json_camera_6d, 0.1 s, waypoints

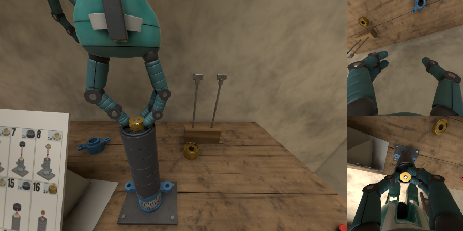R -62 1 189, -1 88 48, 96 -12 24, 17, tips 0 -19 145, 12 13 146, -12 17 147. L -233 -217 313, 16 64 75, -93 -17 34, 73, tips 0 46 145, 12 -44 146, -12 -45 147. Base. Head 0 29. Camera 354, 0 -88 -48
{"right": {"position": [-0.062, 0.001, 0.189], "rotation": [-0.265, -0.464, 0.845, 0.964, -0.116, 0.238], "gripper": 0.017, "thumb": [0.000, -0.019, 0.145], "index": [0.012, 0.013, 0.146], "middle": [-0.012, 0.017, 0.147]}, "left": {"position": [-0.233, -0.217, 0.313], "rotation": [-0.344, 0.750, -0.565, -0.925, -0.169, 0.339], "gripper": 0.073, "thumb": [0.000, 0.046, 0.145], "index": [0.012, -0.044, 0.146], "middle": [-0.012, -0.045, 0.147]}, "base": [0.000, 0.000, 0.000], "head": [-0.001, 0.504]}

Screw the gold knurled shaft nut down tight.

{"right": {"position": [-0.061, -0.002, 0.188], "rotation": [-0.841, -0.267, 0.471, 0.541, -0.397, 0.741], "gripper": 0.029, "thumb": [0.000, -0.025, 0.145], "index": [0.012, 0.021, 0.146], "middle": [-0.012, 0.021, 0.147]}, "left": {"position": [-0.234, -0.216, 0.313], "rotation": [-0.350, 0.748, -0.563, -0.924, -0.178, 0.338], "gripper": 0.074, "thumb": [0.000, 0.046, 0.145], "index": [0.012, -0.044, 0.146], "middle": [-0.012, -0.045, 0.147]}, "base": [0.000, 0.000, 0.000], "head": [-0.009, 0.498]}
